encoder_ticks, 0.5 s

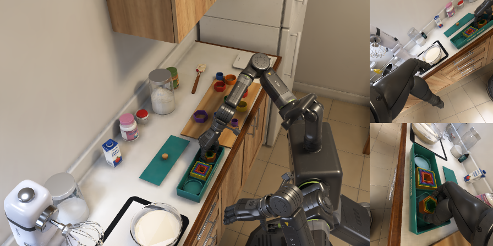R joints -42 133 56 122 90 -42 36, 451 -120 36, 0 0 -100, 77 64 0, 32, tips 15 14 125, 15 77 126, 7 46 63, -10 43 56, -22 42 51. L joints 141 79 -67 107 112 -112 20, 302 374 284, 0 0 -100, -94 34 0, 96, tips 15 12 123, 21 -106 124, 4 -106 125, -13 -107 122, -28 -104 102. Torso joints 202. Base. Camera 372 1023 1331, 11 -72 -69, -99 -10 -6
1574,3556,2680,3441,3069,1565,2460,32,15,14,125,15,77,126,7,46,63,-10,43,56,-22,42,51,3649,2948,1288,3265,3325,772,2270,96,15,12,123,21,-106,124,4,-106,125,-13,-107,122,-28,-104,102,202,0,0,2048

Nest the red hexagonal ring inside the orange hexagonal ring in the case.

1574,3556,2680,3441,3069,1565,2460,49,15,2,125,15,90,126,7,43,70,-10,41,60,-21,40,55,3649,2948,1288,3265,3325,772,2270,96,15,12,123,21,-106,124,4,-106,125,-13,-107,122,-28,-104,102,202,0,0,2048
